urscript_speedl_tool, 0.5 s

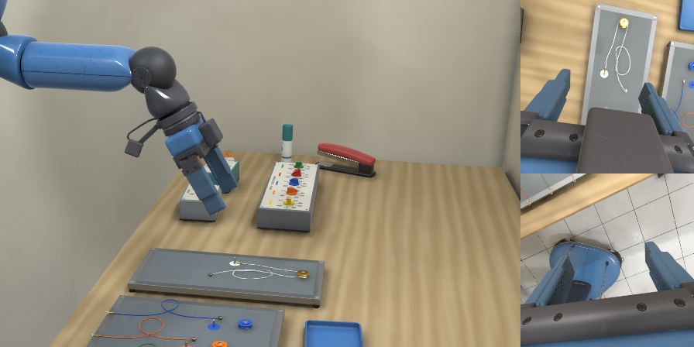R -385 351 800, 17 98 -8, -35 -1 -94, 94. L -51 424 1177, 50 86 -8, -15 0 -99, 94. Base. Camera 561, 1 31 95, 100 -3 0

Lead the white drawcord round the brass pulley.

speedl(in_tool([0.000, 0.000, 0.000, 0.00, 0.00, 0.00]), a=5) # right
rq_move(0) # right
speedl(in_tool([-0.001, -0.001, -0.006, 0.00, 0.00, 0.00]), a=5) # left
rq_move(0) # left
set_base([0.000, 0.000, 0.000])
